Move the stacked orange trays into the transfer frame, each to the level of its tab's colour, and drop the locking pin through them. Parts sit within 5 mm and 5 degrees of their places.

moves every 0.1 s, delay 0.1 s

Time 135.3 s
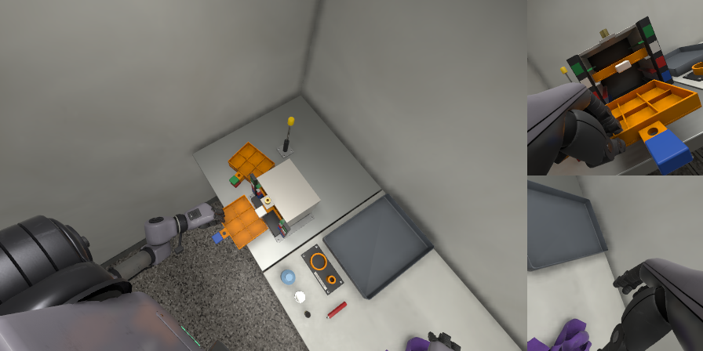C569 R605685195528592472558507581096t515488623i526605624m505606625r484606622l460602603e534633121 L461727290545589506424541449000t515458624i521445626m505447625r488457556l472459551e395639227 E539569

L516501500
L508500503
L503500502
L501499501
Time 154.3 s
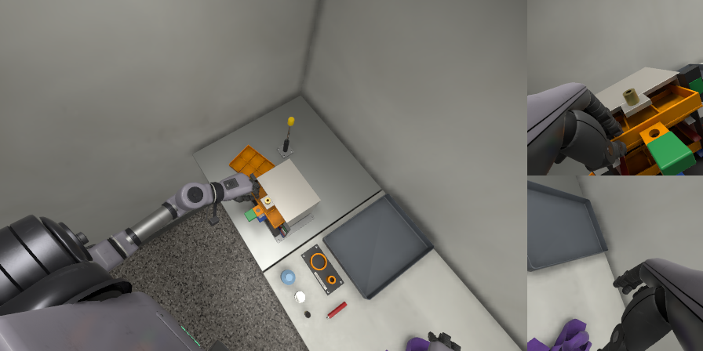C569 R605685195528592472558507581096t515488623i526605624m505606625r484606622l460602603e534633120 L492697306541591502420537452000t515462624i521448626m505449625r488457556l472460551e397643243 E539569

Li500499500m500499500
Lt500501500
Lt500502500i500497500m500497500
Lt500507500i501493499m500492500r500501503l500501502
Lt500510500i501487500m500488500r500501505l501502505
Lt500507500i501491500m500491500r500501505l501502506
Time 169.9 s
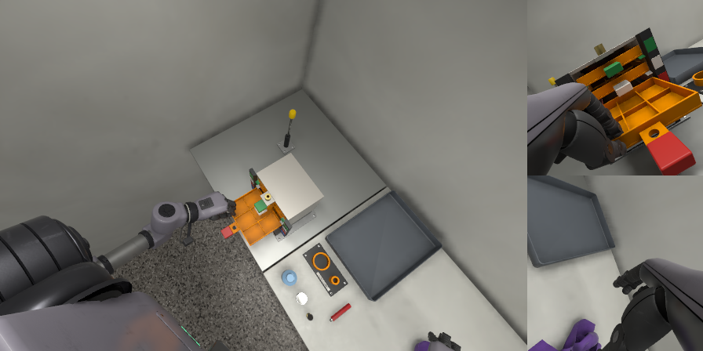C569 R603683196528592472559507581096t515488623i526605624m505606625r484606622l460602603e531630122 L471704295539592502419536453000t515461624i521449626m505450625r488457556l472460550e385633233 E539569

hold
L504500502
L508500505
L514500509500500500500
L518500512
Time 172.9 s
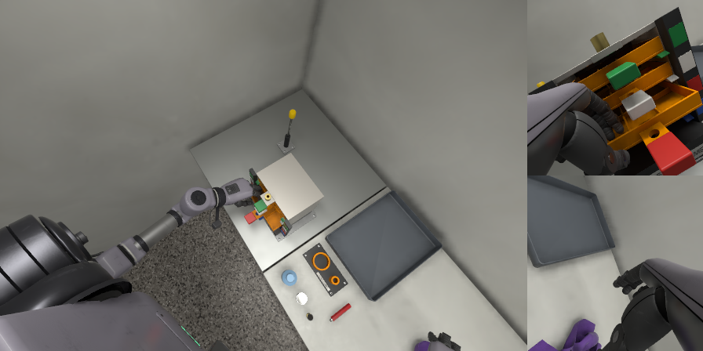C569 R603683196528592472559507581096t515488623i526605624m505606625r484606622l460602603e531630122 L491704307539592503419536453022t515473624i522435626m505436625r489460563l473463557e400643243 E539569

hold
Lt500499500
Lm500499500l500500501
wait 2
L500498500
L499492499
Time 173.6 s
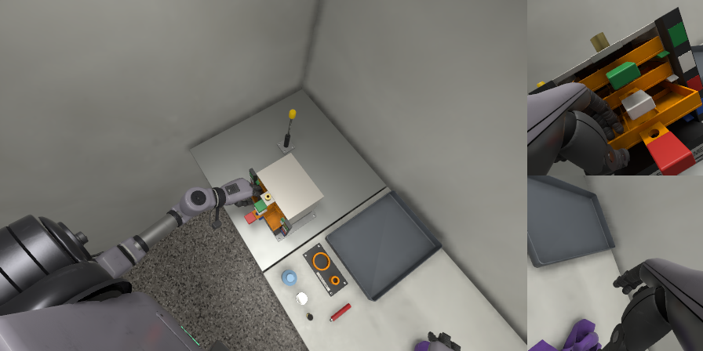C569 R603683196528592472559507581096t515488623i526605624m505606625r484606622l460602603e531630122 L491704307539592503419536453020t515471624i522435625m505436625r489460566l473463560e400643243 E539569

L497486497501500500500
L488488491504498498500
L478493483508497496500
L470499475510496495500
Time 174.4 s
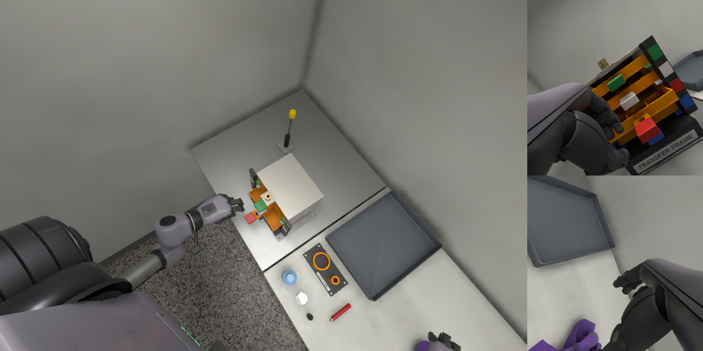C569 R603683196528592472559507581096t515488623i526605624m505606625r484606622l460602603e531630122 L475700295546585524428552455021t515471624i522435625m505435625r489460566l473463560e394635220 E539569

L503515479
L514515483501499500500
L516513488
L515508496
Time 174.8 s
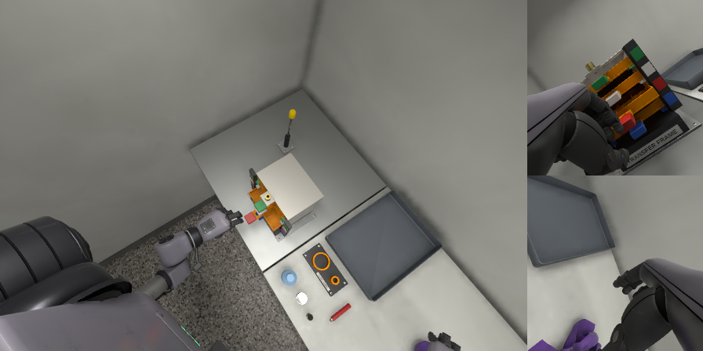C569 R603683196528592472559507581096t515488623i526605624m505606625r484606622l460602603e531630122 L476706287547583530430556456021t515471624i522435625m505435625r489460566l473463560e401633209 E539569

L515504504
L515500509
L515500510
L514500509
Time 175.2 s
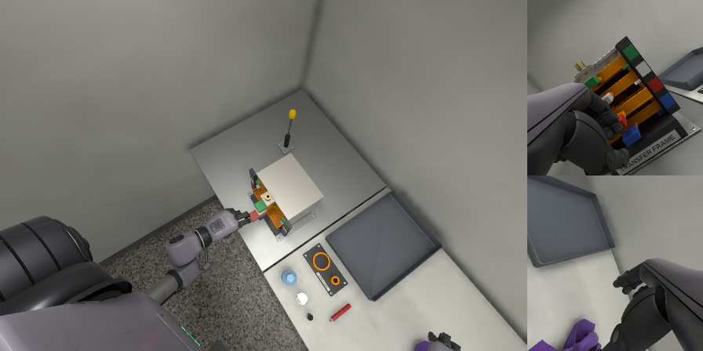C569 R603683196528592472559507581096t515488623i526605624m505606625r484606622l460602603e531630122 L483707288547583530430556456020t515471624i522435625m505436625r489460566l473463560e407636209 E539569

L513500508
L510500507
L507500505
L500500500m500499500
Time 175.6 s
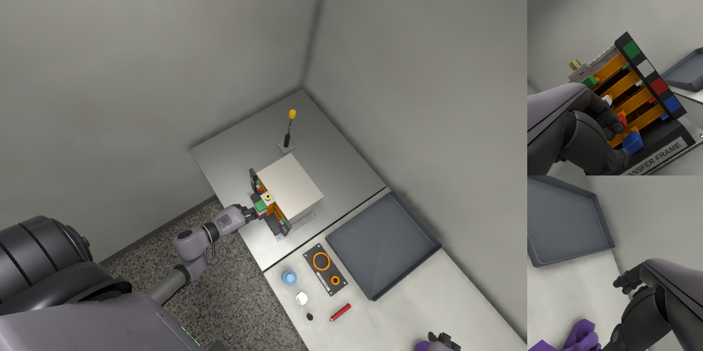C569 R602683196528592472559507581096t515488623i526605624m505606625r484606622l460602603e531630122 L487708291547583530430556455020t515471624i522435625m505437625r489460566l473463560e411639212 E539569

L494500496m500498501
L489500493
L486500491
L490500494
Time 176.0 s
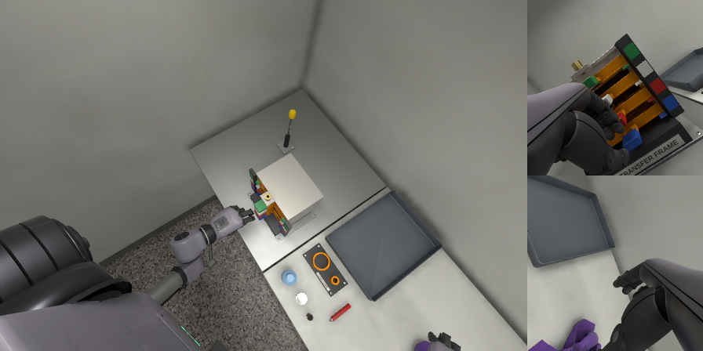C569 R602683196528592472559507581096t515488623i526605624m505606625r484606622l460602603e531630122 L484708289547583530430556456021t515471624i522435625m505435626r489460566l473463560e409638211 E539569

hold
hold
hold
L496498506500501501500t500501500i500499500m500499500
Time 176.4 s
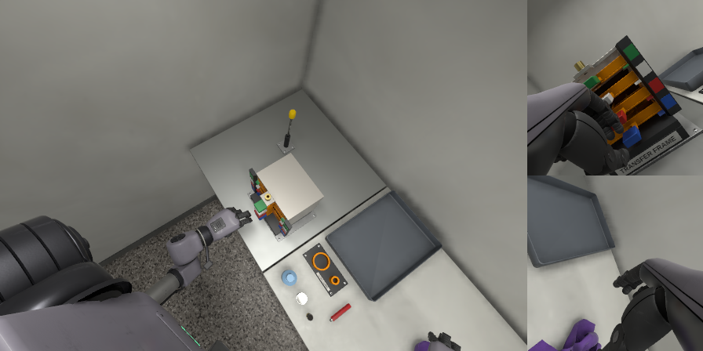C569 R603683196528592472559507581096t515488623i526605624m505606625r484606622l460602603e531630122 L483707288547583530430556456021t515471624i522435625m505435626r489460566l473463560e408637210 E539569

L491495513501503502500t500505500i500496500m500495500
L483491526503506505500t500508500i501492500m500492499
L478488535505509507500t500510500i501490500m500490500
L478485543506512509500t500511500i501489500m500490500
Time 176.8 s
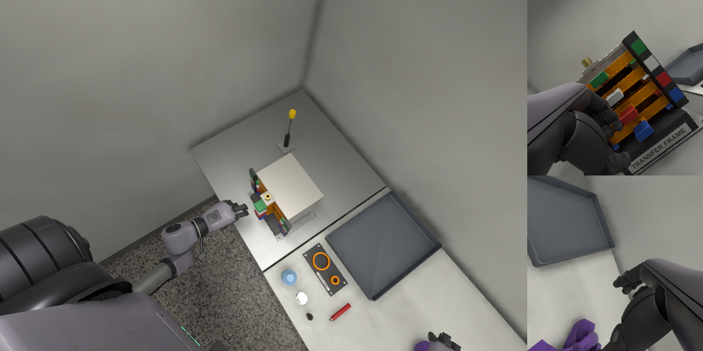C569 R603682196528592472559507581096t515488623i526605624m505606625r484606622l460602603e531630122 L478705296545584529425553462032t515477624i523430625m505429625r489460566l473463560e402637216 E539569

L480483545507513509500m500493500
L485482547509513509500
L490482547511514510500i500499500
L497482548512515510500
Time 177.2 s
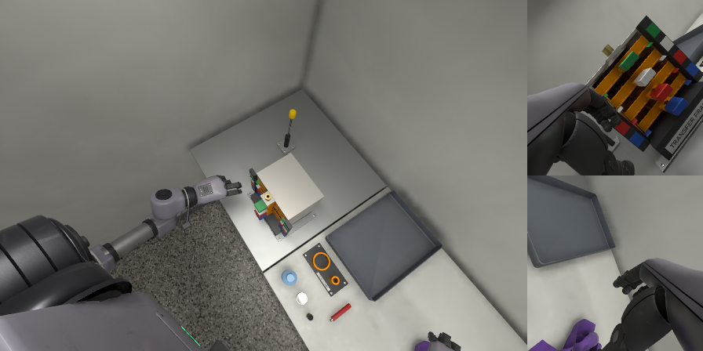C569 R602683196528592472559507581096t515488623i526605624m505606625r484606622l460602603e532630122 L470698315539586531413546483050t515485624i523421625m505421625r489460566l473463560e386635239 E539569

L503481549513516510500
L510481546513515508500
L516481545514515508500
L522481543515515507500
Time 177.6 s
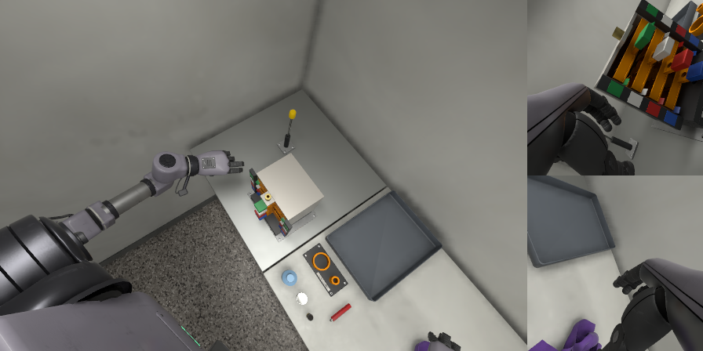C569 R602683196528592472559507581096t515488623i526605624m505606625r484606622l460602603e531630122 L472690335536585539407534511050t515486624i523421625m505421625r489460566l473463560e384632262 E539569

L527482540514515506500
L532483537514515504500
L535483534514514503500
L537484531514514503500
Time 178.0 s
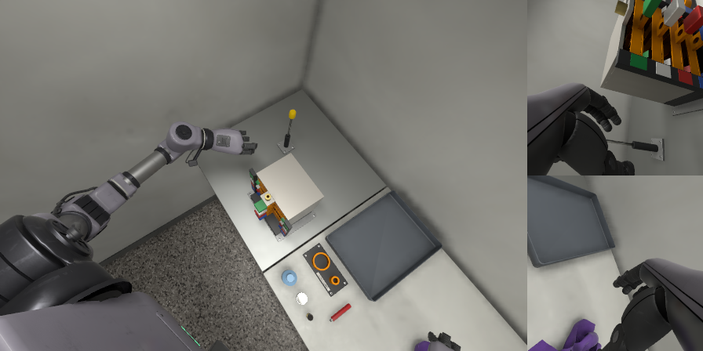C569 R603683196528592472559507581096t515488623i526605624m505606625r484606622l460602603e531630122 L484683352539578549410522537050t515486624i523421625m505421625r489460566l473463560e395635278 E539569

L539485530514514502500
L542485527514514501500
L543486524514515500500
L543487522513514499500
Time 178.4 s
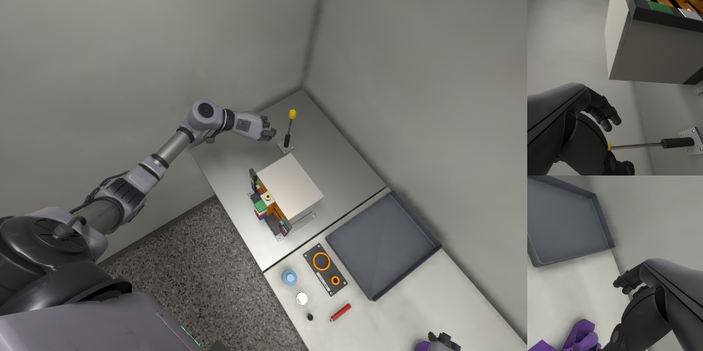C569 R603683196528592472559507581096t515488623i526605624m505606625r484606622l460602603e531630122 L502676364549568555420510558050t515486624i523421625m505421625r489460566l473463560e413638289 E539569

L540488520512513499500
L531491514509510499500
L521494508506507499500
L510498503503504499500
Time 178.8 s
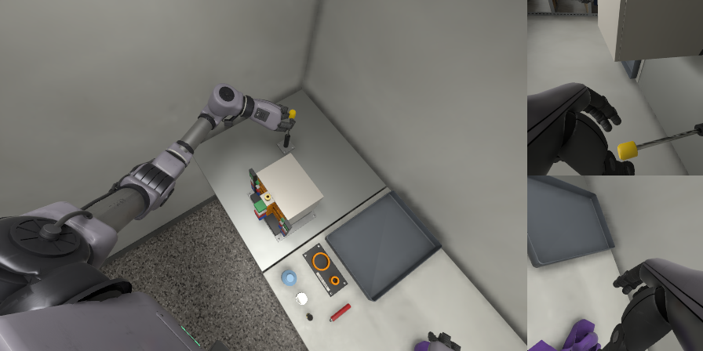C569 R603683196528592472559507581096t515488623i526605624m505606625r484606622l460602603e531630122 L517671371559559555431502572050t515486624i523421625m505421625r489460566l473463560e431637297 E539569

L503499501
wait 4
L499501500
hold
hold
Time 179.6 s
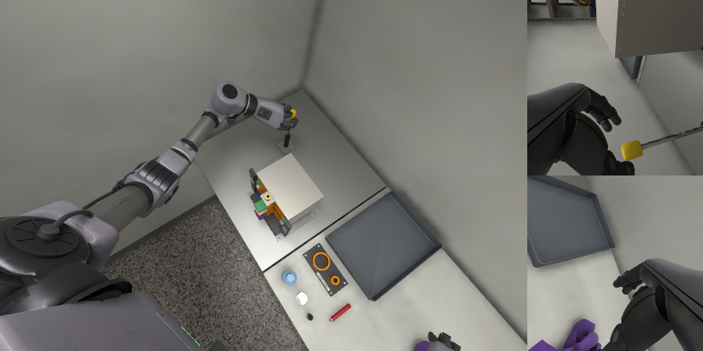C569 R603683196528592472559507581096t515488623i526605624m505606625r484606622l460602603e531630122 L519671372561557555433501574050t515486624i523421625m505421625r489460566l473463560e434636299 E539569

hold
L502501502t500496500i500504500m500503500
L504503504500500501500t500494500i500505500m500505500
L507506506i500505500m500505500
L509508508t500496500i500505500m500505500
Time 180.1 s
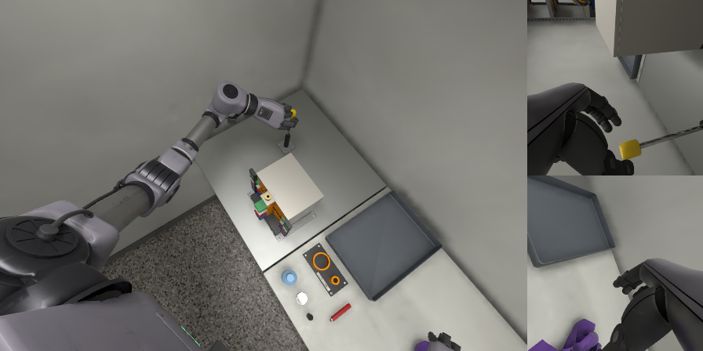C569 R603683196528592472559507581096t515488623i526605624m505606625r484606622l460602603e531630122 L519672372561558555433501574044t515483624i523424625m505423625r489460566l473463560e435635299 E539569

L509508509501500500500t500496500i500505500m500505500
L508507508i500505500m500505500
L507506507t500496500i500505500m500505500
L506505505t500496500i500505500m500505500
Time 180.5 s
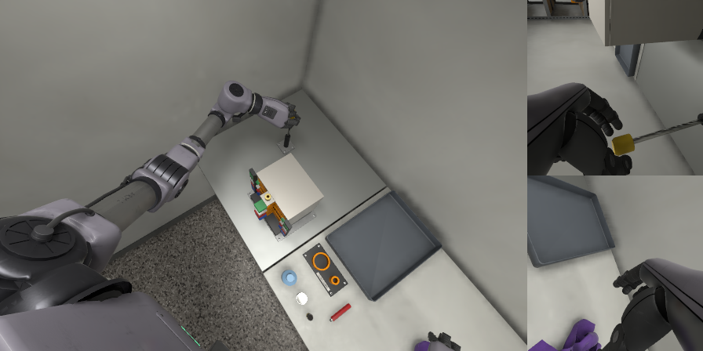C569 R603683196528592472559507581096t515488623i526605624m505606625r484606622l460602603e531630122 L523675376561557555433500574033t515478624i523430625m505430625r489460566l473463560e441633302 E539569

L504504503t500496500i500505500m500505500
Lt500496500i499505500m500505500
L500501501t500496500i499505500m500505500
Lt500496500i499506500m500505500
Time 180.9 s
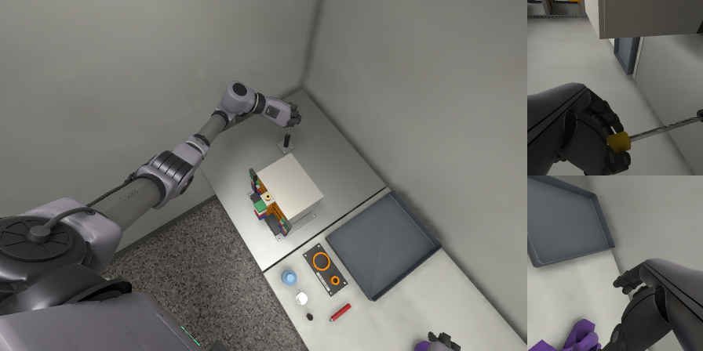C569 R603683196528592472559507581096t515488623i526605624m505606625r484606622l460602603e531630122 L524676377561557555433500574023t515474624i522436625m505436625r489460566l473463560e443632303 E539569

Lt500501500i500501500m500505500
Lt501498499i500502499m500501499
Lt501489497i500505498m500503498r500500499l500500499
L500499500t502480495i499509497m500506497r500500497l500500497
L500497500t502476493i499512496m500509496
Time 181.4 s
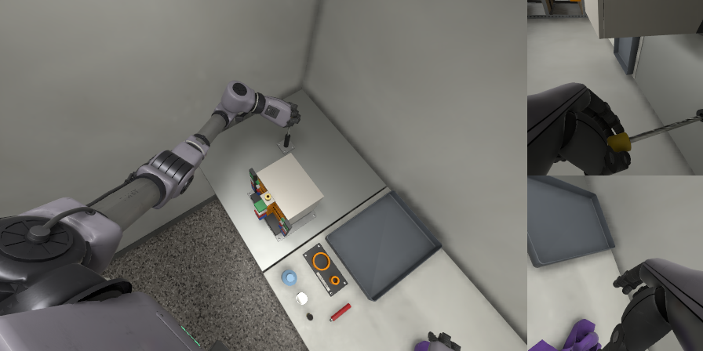C569 R603683196528592472559507581096t515488623i526605624m505606625r484606622l460602603e531630122 L524677377561557555433500574020t515473624i522438625m505440625r489460566l473463560e444632303 E539569

L500493500t502478493r500500497l500500497
L500484500i499513496r500500497l500500498
L501474500l500500498
L500464501r500500497l500500498
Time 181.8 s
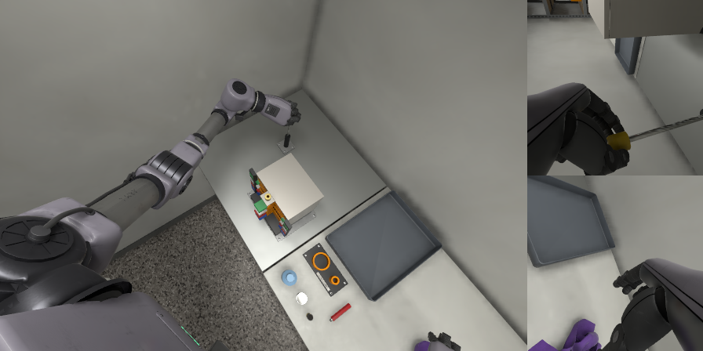C569 R603683196528592472559507581096t515488623i526605624m505606625r484606622l460602603e531630122 L524673377561557555433500574017t515471624i522438625m505440625r489460562l473463556e442632303 E539569

L500457501
L500454500m500510496r500499497l500499498
L500455498
L496456492500501500500
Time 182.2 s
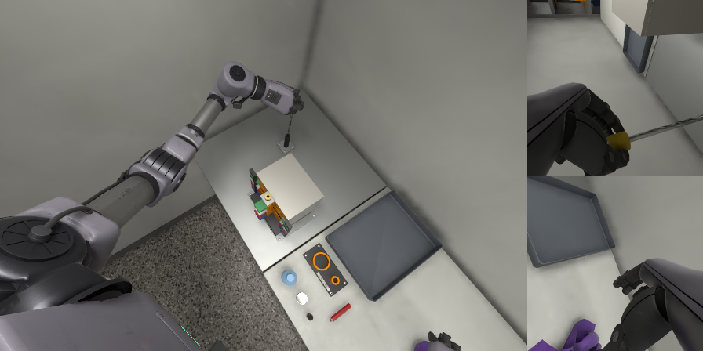C569 R603683196528592472559507581096t515488623i526605624m505606625r484606622l460602603e531630122 L524657377560557555433499574017t514471624i522438626m505440625r489460559l473463554e439631305 E539569

L492458483500503500500r500499498l500499498
L486461473500505500500
L483464467499507500500
L481465463499509499500
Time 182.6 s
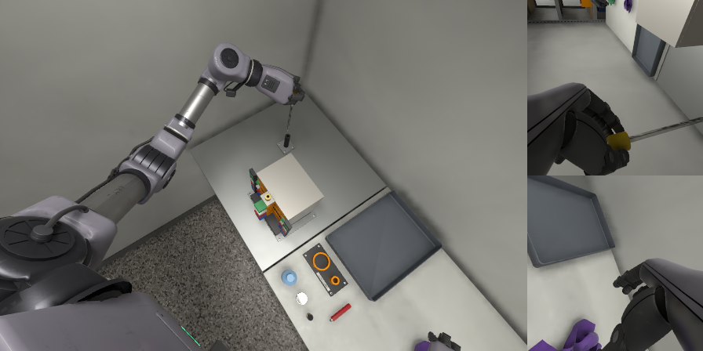C569 R603683196528592472559507581096t515488623i526605624m505606625r484606622l460602603e531630122 L521639371562557554435499576017t514471624i522438626m505440625r488458556l473461552e431630306 E539569

L481466462500510499500m500509496r500499500l500499500
L481467459500511500500
L482469458499511500500
L483473457499511500500
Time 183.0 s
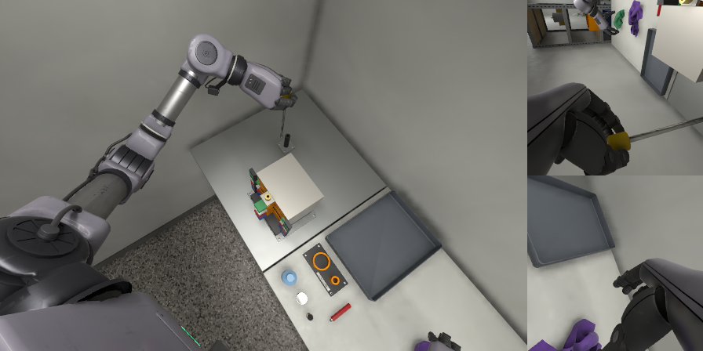C569 R603683196528592472559507581096t515488623i526605624m505606625r484606622l460602603e532630122 L513625354568557545445499584017t514471624i522438626m505440625r488457556l472460551e419628306 E539569

L484476454500512499500
L486481452500512499500
L487484450499512500500
L489488449499511500500
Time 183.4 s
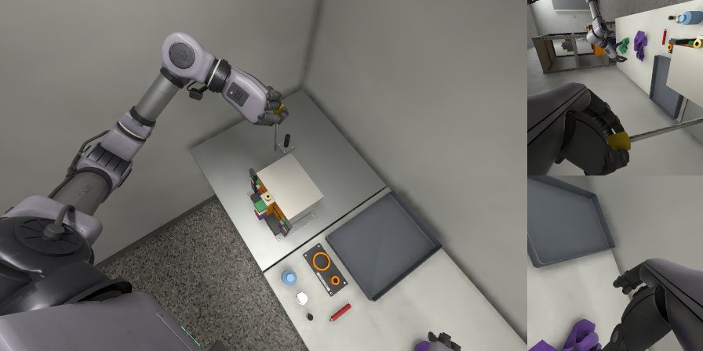C569 R603683196528592472559507581096t515488623i526605624m505606625r484606622l460602603e532630122 L507614335575557534459499591017t514471624i522438626m505440625r488457556l472460551e408624305 E539569

L490492448499510500500
L492497449499509500500
L494500453499508499500
L496501463499507499500
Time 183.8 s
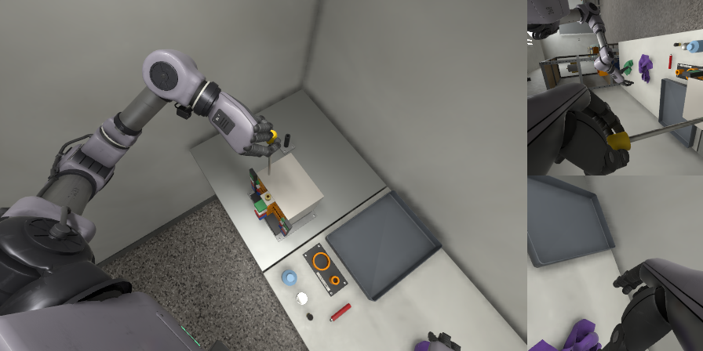C569 R602683196528592472559507581096t515488623i526605624m505606625r484606622l460602603e531630122 L502611313578558524472499596017t514471624i522438626m505440625r488457556l472460551e399622302 E539569

L497502476
L499501489500502500500
hold
hold
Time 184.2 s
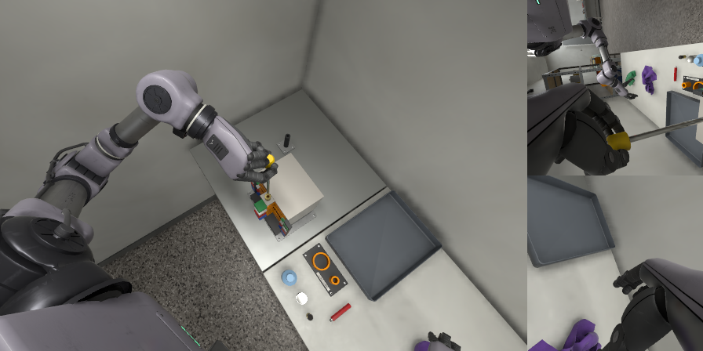C569 R602683196528592472559507581096t515488623i526605624m505606625r484606622l460602603e531630122 L501612301580558519478499598017t514471624i522438626m505440625r488457556l472460551e397623299 E539569

hold
hold
L501502500
L501504499499500500500
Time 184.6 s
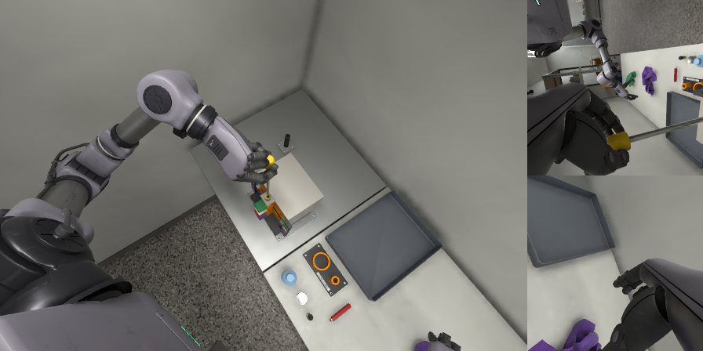C569 R603683196528592472559507581096t515488623i526605624m505606625r484606622l460602603e531630122 L501611301580558518478499598017t514471624i522438626m505440625r488457556l472460551e397624299 E539569

L501505499
L501505499
L501505500
L501505500
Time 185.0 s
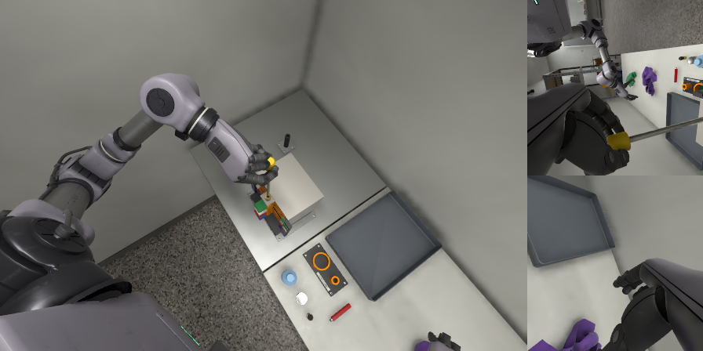C569 R603683196528592472559507581096t515488623i526605624m505606625r484606622l460602603e531630122 L502613301580558518478500598017t514471624i522438626m505440625r488457556l472460551e398625298 E539569

L500505500
L500505500
L499506500
L500506500
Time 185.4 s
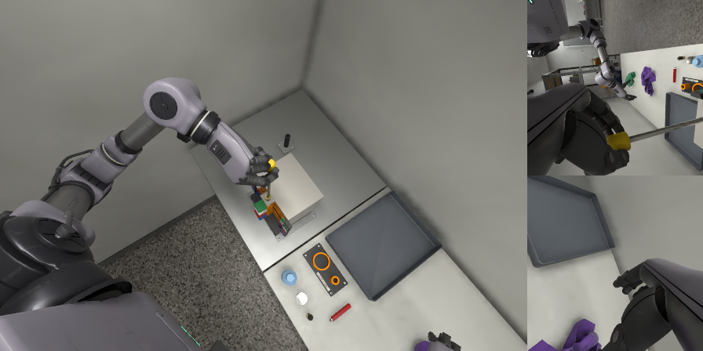C569 R603683196528592472559507581096t515488623i526605624m505606625r484606622l460602603e531630122 L502616301580558518478500598017t514471624i522438626m505440625r488457556l472460551e398627296 E539569

L500505500
L500504500
hold
hold
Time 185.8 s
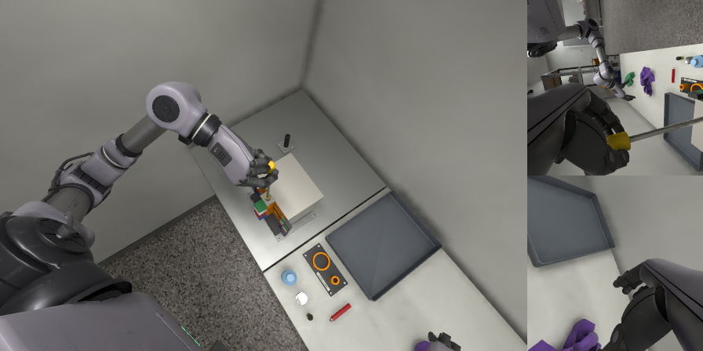C569 R603683196528592472559507581096t515488623i526605624m505606625r484606622l460602603e531630122 L502618301580558518478500598017t514471624i522438626m505440625r488457556l472460551e397627295 E539569

hold
L500500500
hold
L500503500
L500506500
L500510499
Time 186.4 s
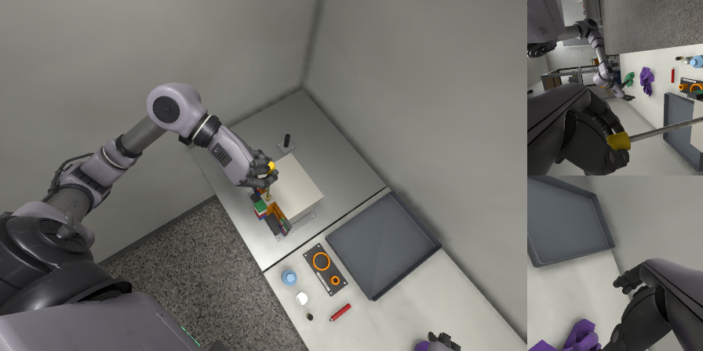C569 R603683196528592472559507581096t515488623i526605624m505606625r484606622l460602603e531630122 L502619301580558518478500598017t514471624i522438626m505440625r488457556l472460551e397627294 E539569

L500515499
L500520500
L500524500
L500528500
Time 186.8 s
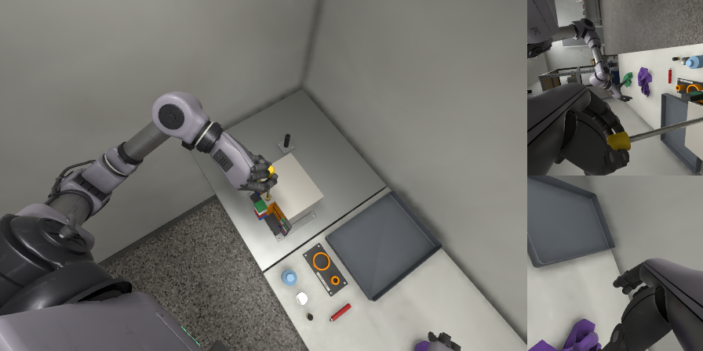C569 R603683196528592472559507581096t515488623i526605624m505606625r484606622l460602603e531630122 L502625301580558518478500598017t514471624i522438626m505440625r488457556l472460551e396630290 E539569

L500530500
L500531500
L500531500
L500530500
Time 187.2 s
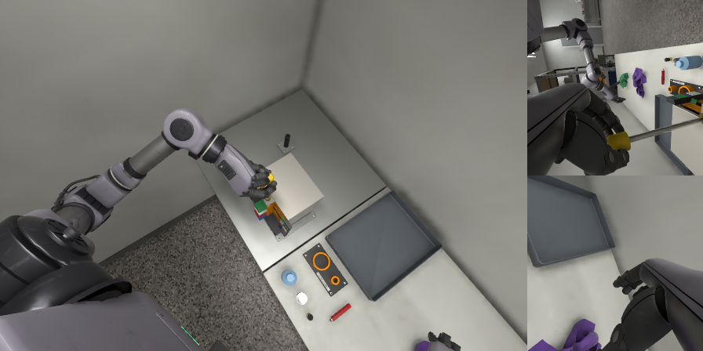C569 R603683196528592472559507581096t515488623i526605624m505606625r484606622l460602603e531630122 L502637301580558518478500598017t514471624i522438626m505440625r488457556l472460551e397634282 E539569

L499531500
L499531500
L500531500
L500531500500500500500
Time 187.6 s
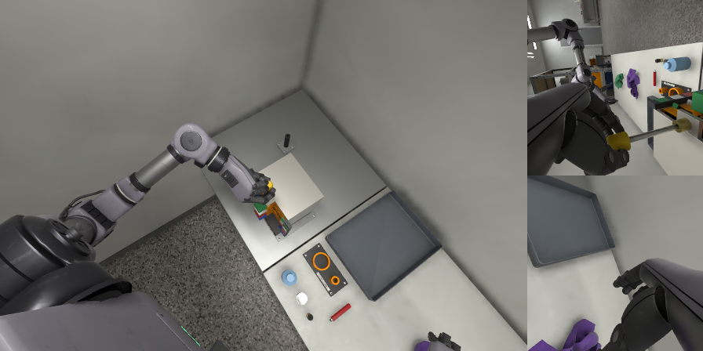C569 R603683196528592472559507581096t515488623i526605624m505606625r484606622l460602603e531630122 L502650301580558517478500598017t514471624i522438626m505440625r488457556l472460551e398638274 E539569

L500531500
L500527500t504479494
L500522500
L500517500
